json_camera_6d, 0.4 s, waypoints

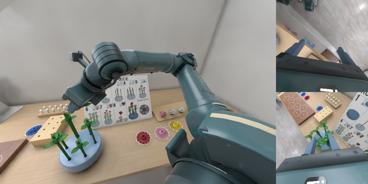R -201 43 309, -67 52 52, 28 -48 83, 40. L -453 294 66, 0 87 50, -73 34 -59, 110. Base. Head -43 30. Camera 476, 0 -87 -50
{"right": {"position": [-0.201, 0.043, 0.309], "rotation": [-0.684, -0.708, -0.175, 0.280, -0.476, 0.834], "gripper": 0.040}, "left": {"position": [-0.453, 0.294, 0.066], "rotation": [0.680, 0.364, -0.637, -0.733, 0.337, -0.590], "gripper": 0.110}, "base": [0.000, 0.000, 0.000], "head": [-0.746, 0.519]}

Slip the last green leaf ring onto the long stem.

{"right": {"position": [-0.227, 0.045, 0.292], "rotation": [-0.676, -0.720, -0.156, 0.308, -0.469, 0.827], "gripper": 0.001}, "left": {"position": [-0.452, 0.294, 0.066], "rotation": [0.680, 0.365, -0.637, -0.734, 0.337, -0.590], "gripper": 0.110}, "base": [0.000, 0.000, 0.000], "head": [-0.745, 0.520]}
